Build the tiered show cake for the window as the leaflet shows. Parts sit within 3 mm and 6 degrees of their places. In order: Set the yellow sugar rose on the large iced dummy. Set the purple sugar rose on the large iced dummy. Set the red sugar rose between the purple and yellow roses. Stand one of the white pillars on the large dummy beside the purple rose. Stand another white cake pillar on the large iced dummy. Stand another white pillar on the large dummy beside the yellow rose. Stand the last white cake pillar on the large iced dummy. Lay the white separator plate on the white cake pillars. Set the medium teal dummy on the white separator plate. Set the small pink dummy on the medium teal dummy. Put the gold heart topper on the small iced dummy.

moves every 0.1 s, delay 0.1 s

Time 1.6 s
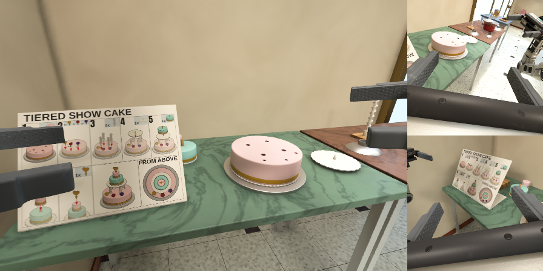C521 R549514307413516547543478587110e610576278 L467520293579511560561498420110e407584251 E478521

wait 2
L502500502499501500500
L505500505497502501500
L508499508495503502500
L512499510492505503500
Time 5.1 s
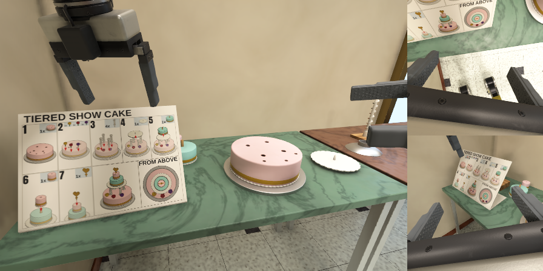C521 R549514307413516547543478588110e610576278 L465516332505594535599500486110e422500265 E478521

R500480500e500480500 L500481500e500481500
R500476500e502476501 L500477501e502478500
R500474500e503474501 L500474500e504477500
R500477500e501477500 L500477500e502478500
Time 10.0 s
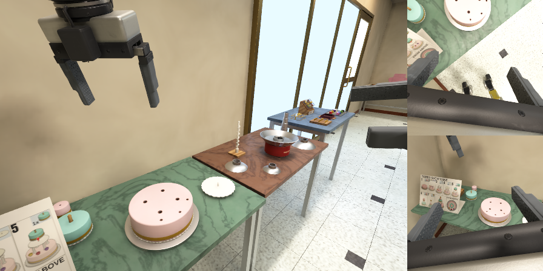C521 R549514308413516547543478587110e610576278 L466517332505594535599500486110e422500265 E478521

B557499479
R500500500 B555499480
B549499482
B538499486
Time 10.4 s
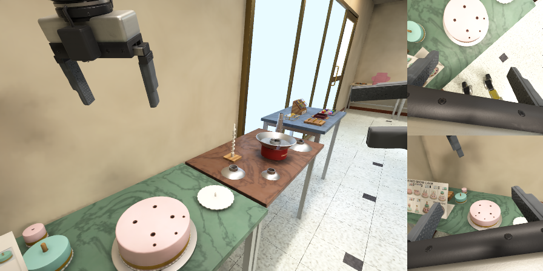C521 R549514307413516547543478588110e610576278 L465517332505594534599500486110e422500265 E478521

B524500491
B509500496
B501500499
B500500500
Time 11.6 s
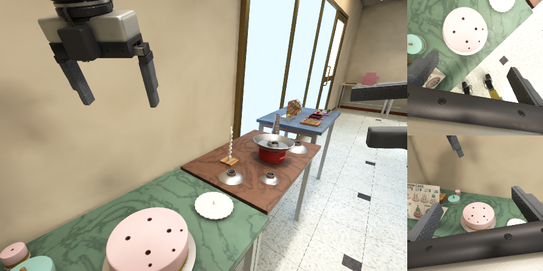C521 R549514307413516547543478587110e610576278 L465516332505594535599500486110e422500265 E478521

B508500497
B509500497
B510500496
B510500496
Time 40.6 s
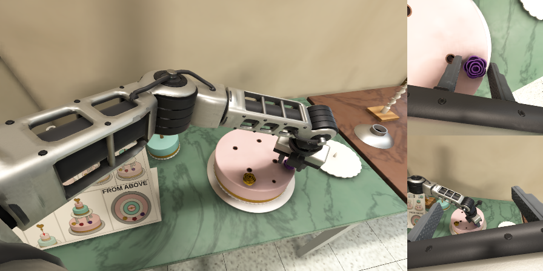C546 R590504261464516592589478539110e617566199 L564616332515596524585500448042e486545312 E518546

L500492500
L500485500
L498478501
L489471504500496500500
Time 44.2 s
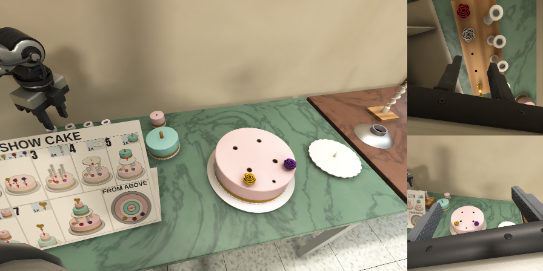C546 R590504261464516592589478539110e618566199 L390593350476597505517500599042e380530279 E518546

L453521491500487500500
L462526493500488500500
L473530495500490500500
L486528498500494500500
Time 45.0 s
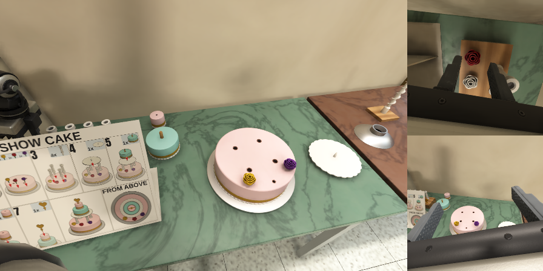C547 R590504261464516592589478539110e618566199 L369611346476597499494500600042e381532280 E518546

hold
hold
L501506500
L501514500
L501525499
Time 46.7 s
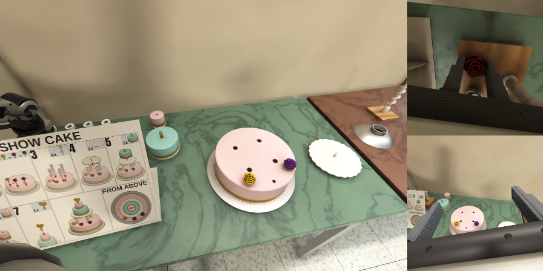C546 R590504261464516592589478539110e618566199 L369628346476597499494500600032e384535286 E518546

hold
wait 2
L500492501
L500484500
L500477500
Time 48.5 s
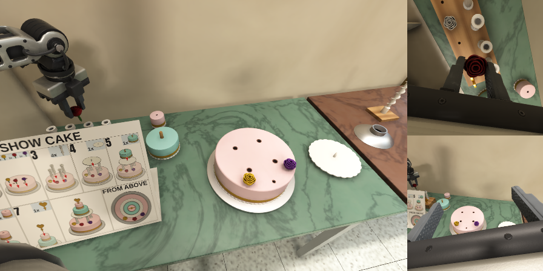C546 R590504261464516592589478539110e617567199 L411589362478597511544500590032e389529293 E518546

L555494512500516500500
L555495509500517499500
L556497506500517499500
L557498504500517500500
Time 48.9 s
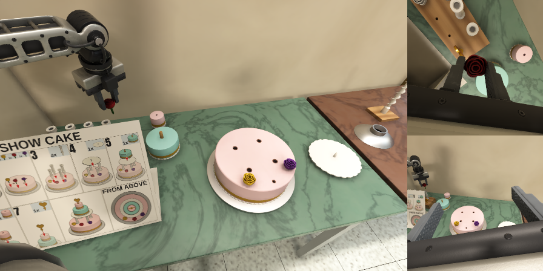C546 R590504261464516592589478539110e618566199 L436587366482597516565500576032e398527304 E518546

L557499502500517500500
L557500499500518500500
L557501496500518499500
L556503493500517499500e529497517
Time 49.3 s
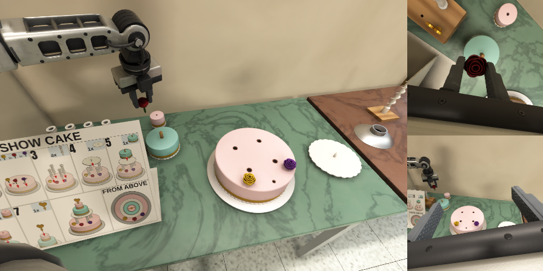C546 R590504261464516592589478539110e617566199 L461587366486597520583500556032e410527313 E518546

L555504490500517500500
L555503487500517500500
L555504484500517500500
L553506481500517499500
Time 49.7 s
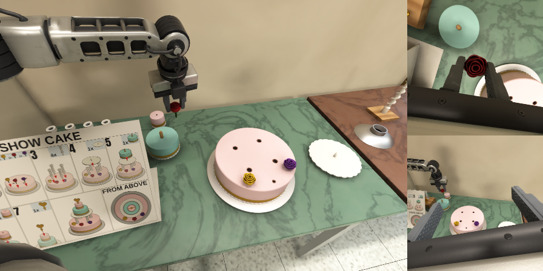C546 R590504261464516592589478539110e618566199 L485588360492597523594500533032e424527320 E518546

L552506478500517499500
L551506476500517500500
L551507474500516500500
L549508473500515499500e536503505
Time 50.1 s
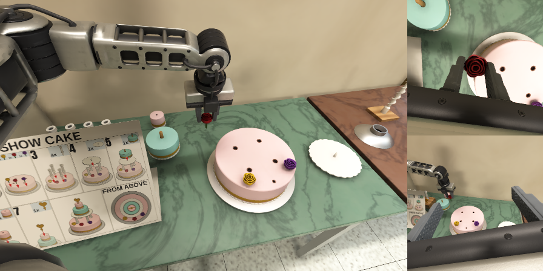C546 R590504261464516592589478539110e618566199 L508591350498597524600500508032e439529323 E518546

L547509471500515499500e536502503
L546510469500515500500
L546510467500515500500
L545510466500514500500
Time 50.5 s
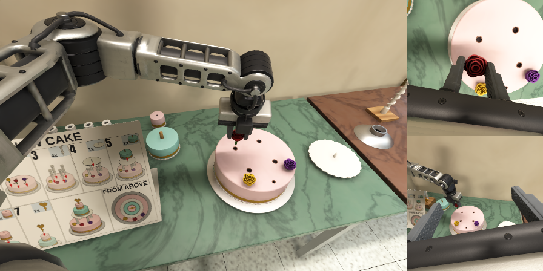C546 R590504261464516592589478539110e617567199 L529596337503597524599500485032e455531323 E518546

L543511466500514499500
L539513468500513499500
L534513471500511500500
L524512479500507500500
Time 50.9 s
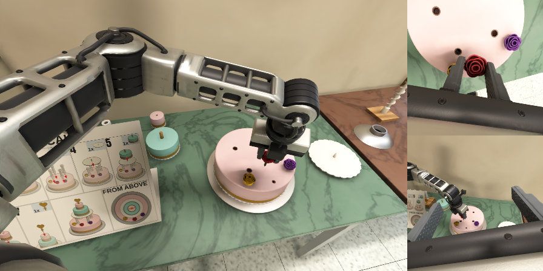C546 R590504261464516592589478539110e617567199 L546601323508597523594500467032e471535320 E518546

L514510488500504500500
L506505496500502499500
L501501499
hold
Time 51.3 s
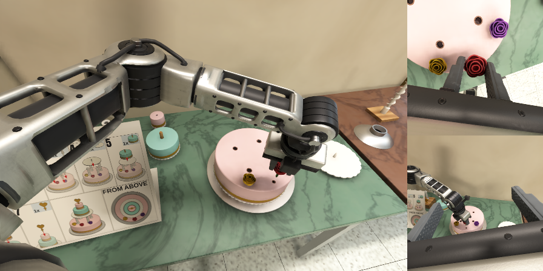C546 R590504261464516592589478539110e617567199 L550604319510597522593499463032e475537319 E518546

hold
L500506500
L500513500
L501516500
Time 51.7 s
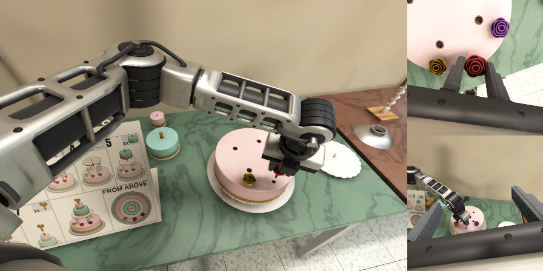C546 R590504261464516592589478539110e617567199 L550607319510597522593499463032e475538319 E518546

L501516501
L500517500
L500517500
L500514500
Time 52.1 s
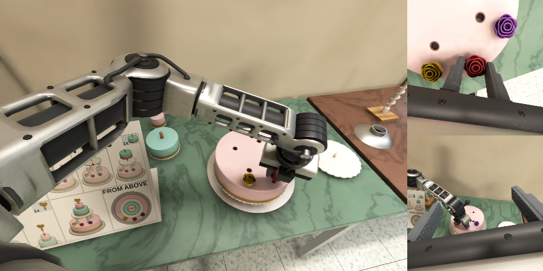C546 R590504261464516592589478539110e617567199 L550614319510597522593499463033e476542318 E518546

L500510500
L500505500
hold
hold
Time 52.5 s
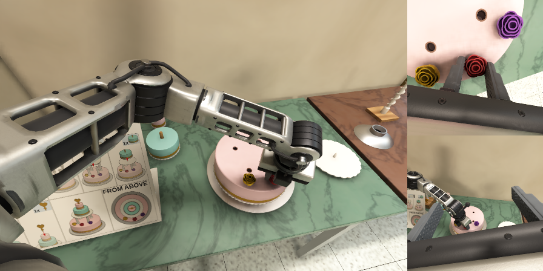C546 R590504261464516592589478539110e617567199 L550616319510597523593499463032e476544317 E518546

L500501500500500500510
hold
hold
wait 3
L500496500
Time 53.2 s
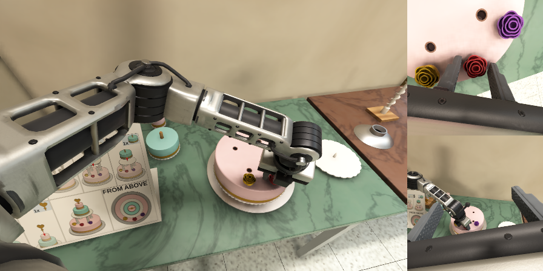C546 R590504261464516592589478539110e617567199 L550617319510597523593499463042e476544317 E518546

L500492500
L500485500
L498478501
L492470507500498501500e492480506
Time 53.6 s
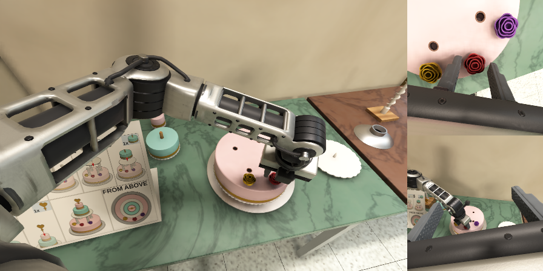C546 R590504261464516592589478539110e617567199 L550610319510597523593499463042e475541318 E518546

L484466515501496501500
L473470523501494500500
L464477530501494500500
L460484534501494500500
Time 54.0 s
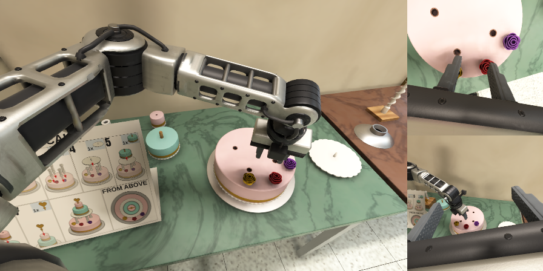C546 R590504261463516592589478539110e618566199 L539597329508597525595500470042e464532322 E518546

L459489533501493500500
L457492532501492500500
L455495532502493500500
L454497531502493501500
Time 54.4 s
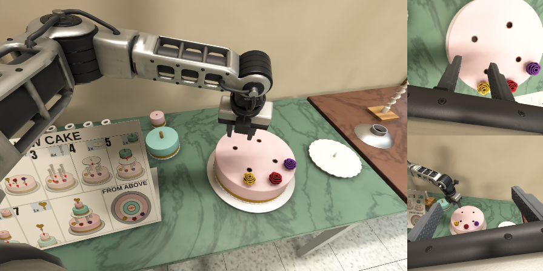C546 R590504261463516592589478539110e618566199 L520593343505596528598500480042e446529324 E518546

L454498529501492501500e462495496
L453499528501492500500e463495494
L452500526502492500500
L450502523502492500500
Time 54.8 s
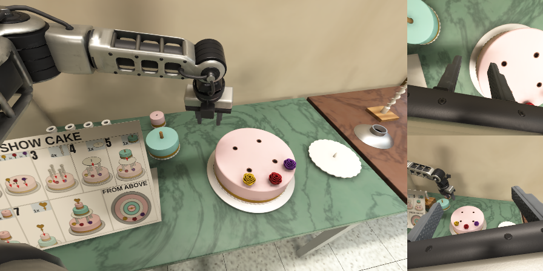C546 R590504261464516592589478539110e617566199 L499593355502595530600501492042e429528321 E518546

L449502522502492500500
L449503520502492501500
L449504518501492501500
L448505516501493500500
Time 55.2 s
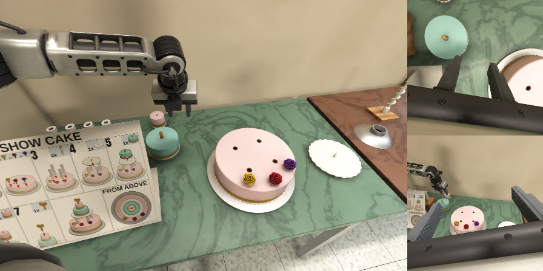C546 R590504261463516592589478539110e617566199 L477594364497595532600501504042e414529315 E518546

L447505514502493500500e469500482
L447506512502492500500e471500481
L447506511502492500500e474501481
L446507509501493500500e475502480
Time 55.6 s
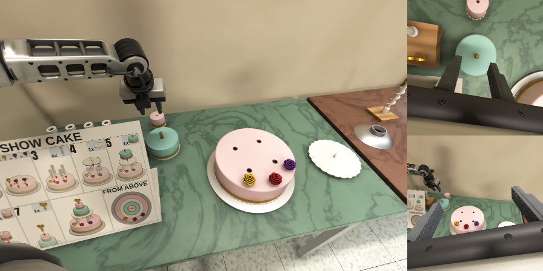C546 R590504261464516592589478539110e617567199 L453597370494594534599500516042e401530307 E518546

L446508507501493500500e477502479
L447509505502493500500
L447511504502493501500
L451512503501494501500
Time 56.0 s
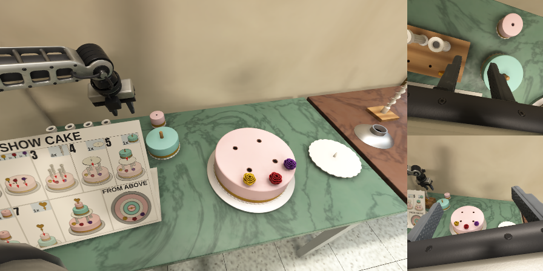C546 R590504261463516592589478539110e618566199 L430601372490593535597500526042e392531298 E518546

L458513502501495500500
L471511501501497500500
L484509501500498500500
L493505501
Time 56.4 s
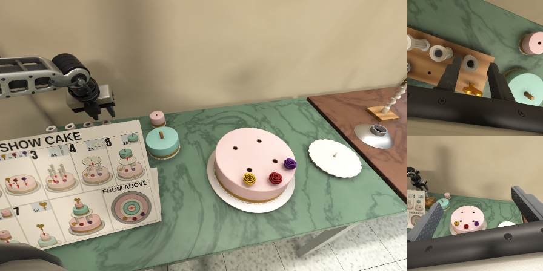C546 R590504261464516592589478539110e618566199 L416605373489593536595500531042e389532293 E518546

hold
hold
hold
L501504500
L501509500
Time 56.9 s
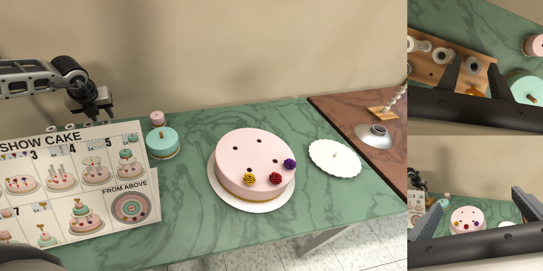C546 R590504261464516592589478539110e617566199 L416607373488593535595500531042e389533294 E518546

L501515500
L500518500
L500517499
L501512500
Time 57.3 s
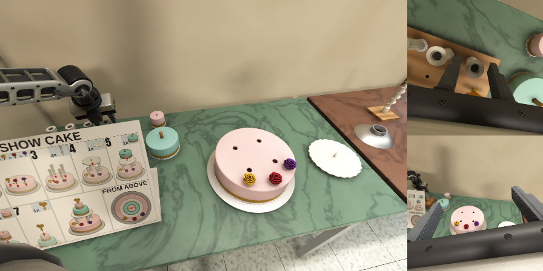C547 R590504261464516592589478539110e618566199 L416614373488593535595500531042e390534295 E518546

L500506500
hold
hold
L500500500
L500500500500500500475
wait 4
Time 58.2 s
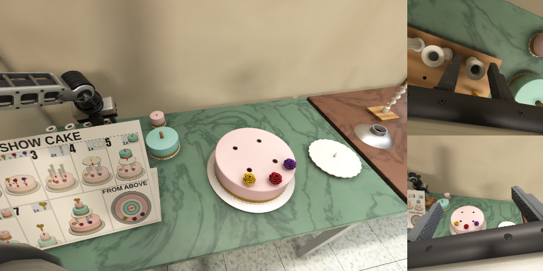C546 R590504261464516592589478539110e617566199 L416615373488593535595500531042e390535295 E518546

hold
hold
hold
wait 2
L500494500
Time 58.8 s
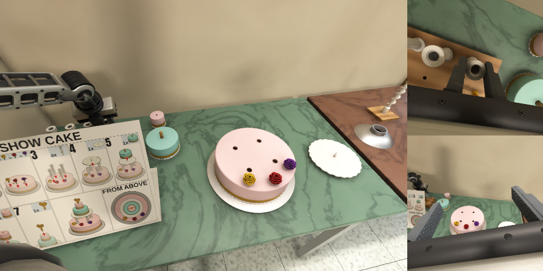C546 R590504261464516592589478539110e617566199 L416615373488593535595500531027e390535295 E518546

L500488500
L500481500
L501477500
L501476500
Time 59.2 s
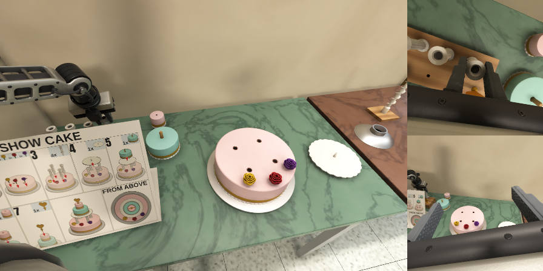C546 R590504261464516592589478539110e617566199 L416608373488593535595500531027e389533294 E518546

L501475500
L508470498500503500500e497491497
L518465496500507500500
L531468493500509500500
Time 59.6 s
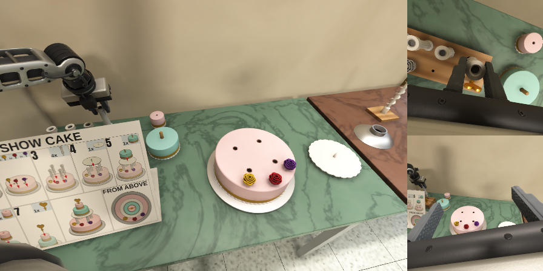C546 R590505261464516592589478539110e617567199 L420595372490593536596500527027e387531292 E518546

L542474490500510500500
L548480489500512500500
L550484488500512500500
L552488488500512500500e514493516
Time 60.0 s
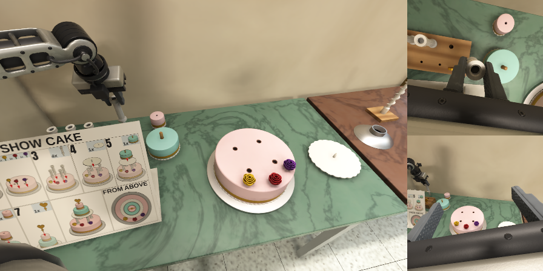C546 R590505261464516592589478539110e617567200 L439586367496593538599500510027e390529296 E518546

L553490488500513500500e516492518
L552492487499513500500e518495519
L552494487499513500500e521494520
L553495487500514500500
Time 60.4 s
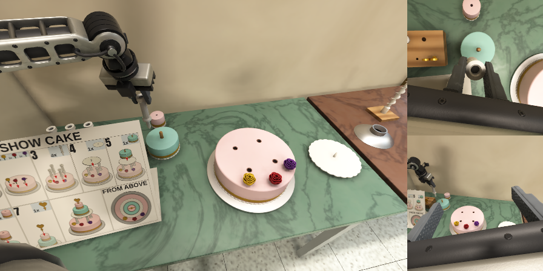C546 R590504261464516592589478539110e618566199 L463581361503593537600500490027e399525305 E518546

L553496487500514500500
L552497487500514499500
L552498487500514499500
L553499487500514500500
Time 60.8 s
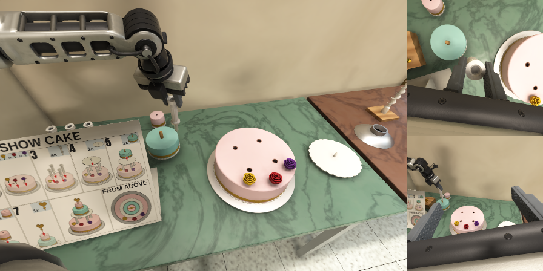C546 R590504261464516592589478539110e618566199 L486580356511593536595500469027e411524313 E518546

L553500487500514500500
L553500487500514500500e536495515
L552500487500514500500
L552501487500513500500
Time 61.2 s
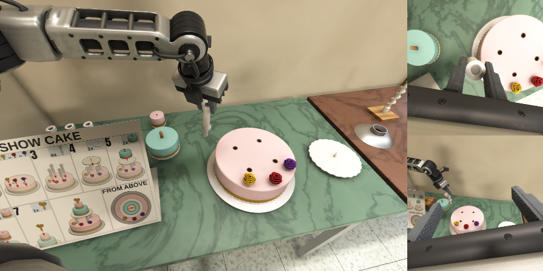C546 R590504261464516592589478539110e618566199 L509580350518593532587501450027e428522321 E518546

L552503486500513499500
L552503486500513499500
L552504487500512500500
L552505487500511500500
